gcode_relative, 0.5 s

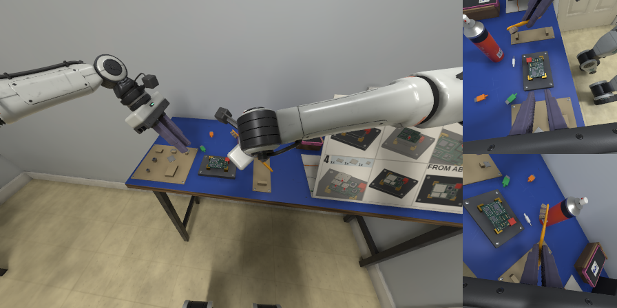R 521 -51 899, 64 -7 -77, 51 -70 49, 7. L 537 169 900, -5 -53 -85, -100 9 0, 21. Base. Head 2 45. Camera 151 3 1254, 71 3 -71, 4 -100 0

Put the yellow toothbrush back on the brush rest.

T1 G91 G1 X-1.2 Y-21.3 Z-6.8 A10.0 B25.5 C-23.5 S0.1
